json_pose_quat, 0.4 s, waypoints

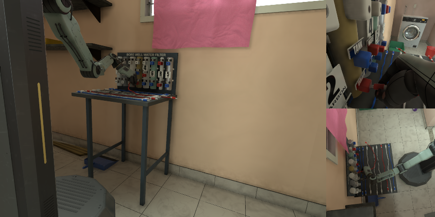R 801 -58 792, 49 -13 -86, -25 -97 0, 0, tips 19 50 146, 23 63 148, 8 54 76, -13 52 67. Base. Camera -565 -648 887, 95 23 -20, 24 -97 5
{"arm": {"position": [0.801, -0.058, 0.792], "rotation": [0.035, 0.957, -0.121, 0.261], "gripper": 0.000, "thumb": [0.019, 0.050, 0.146], "index": [0.023, 0.063, 0.148], "middle": [0.008, 0.054, 0.076], "ring": [-0.013, 0.052, 0.067]}, "base": [0.000, 0.000, 0.000]}

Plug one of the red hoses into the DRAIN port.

{"arm": {"position": [0.800, -0.058, 0.791], "rotation": [0.035, 0.956, -0.119, 0.266], "gripper": 0.001, "thumb": [0.021, 0.060, 0.143], "index": [0.025, 0.051, 0.144], "ring": [-0.013, 0.051, 0.067]}}
